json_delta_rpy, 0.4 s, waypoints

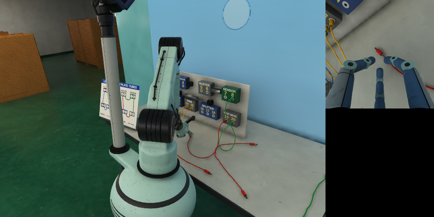R 387 239 63, 68 23 -70, -52 -52 -68, 25, tips 0 -21 147, 17 10 147, -18 10 147. Base. Camera -413 -542 738, 57 71 -41, 76 -65 -7

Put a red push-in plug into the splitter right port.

{"arm": {"position": {"x": 46.8, "y": 19.9, "z": -48.3}, "rotation": {"roll": 1.4, "pitch": 0.1, "yaw": 0.6}, "grip": 0.18, "thumb": {"thumb_x": 0.0, "thumb_y": -0.1, "thumb_z": 0.0}, "index": {"index_x": -0.7, "index_y": 0.4, "index_z": -0.6}, "middle": {"middle_x": 0.0, "middle_y": 0.1, "middle_z": 0.0}}, "base": {"forward": 0.2, "left": 0.0, "turn_left": 0.0}}
